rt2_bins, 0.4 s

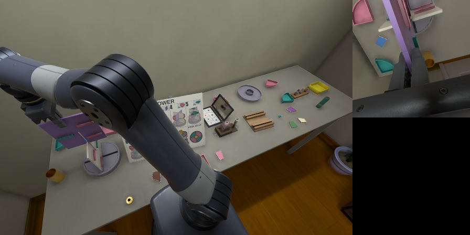R 456 373 335, 0 0 -100, -100 2 0, 5. Base. Camera 11 125 760, 57 -25 -78, -39 -92 0

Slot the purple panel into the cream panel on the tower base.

0 128 128 74 128 128 128 255 128 128 128
